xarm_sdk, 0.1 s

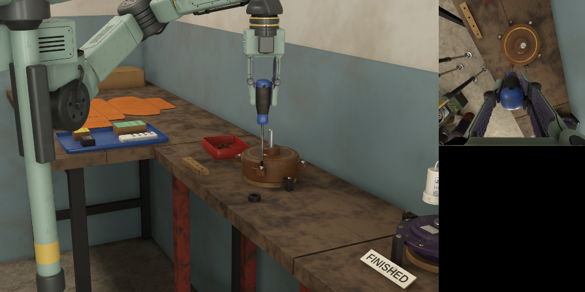R 589 -258 1020, -1 -1 -100, 72 -69 0, 31. Base. Camera -400 -1068 1282, 69 66 -28, 69 -72 0
arm.set_servo_cartesian([588.9, -258.4, 1020.0, 179.8, 0.8, 46.2])
arm.set_gripper_position(217)
base.move(0.0, 0.0, 0.0)

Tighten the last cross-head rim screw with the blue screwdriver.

arm.set_servo_cartesian([589.6, -259.1, 1019.0, 179.8, 0.8, 18.2])
arm.set_gripper_position(153)
